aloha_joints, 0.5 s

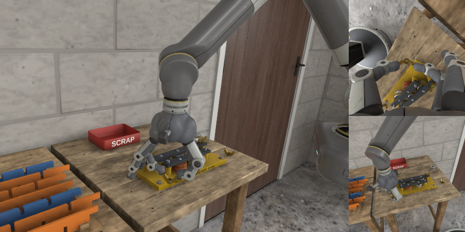R joints -13 31 21 108 -29 51 24, 507 260 68, 0 0 -100, 100 9 0, 32, tips 0 -29 158, 30 94 176, 0 25 160, -30 95 176. Torso joints 707. Base. Camera 271 875 436, 34 -89 -30, -92 -38 7
[-0.230, 0.544, 0.364, 1.890, -0.506, 0.886, 0.427, 0.21, 0.000, -0.029, 0.158, 0.030, 0.094, 0.176, 0.000, 0.025, 0.160, -0.030, 0.095, 0.176, 0.707, 0.000, 0.000, 0.000]

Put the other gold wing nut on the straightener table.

[-0.232, 0.623, 0.360, 1.906, -0.536, 0.778, 0.499, 0.11, 0.000, -0.022, 0.155, 0.030, 0.094, 0.176, 0.000, 0.014, 0.155, -0.030, 0.096, 0.176, 0.707, 0.000, 0.000, 0.000]
